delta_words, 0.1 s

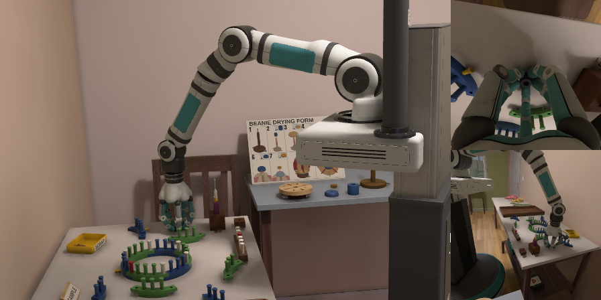R -183 634 1763, 0 100 1, 73 0 -68, 24, tips 0 -19 147, 19 -6 147, 12 17 147, -12 16 147, -19 -6 147. Base. Camera 1339, -1 22 98, 100 5 0

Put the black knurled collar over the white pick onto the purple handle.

R right 0 close 17t500505496i492503495m494493495r505493495l508502495 B500500500
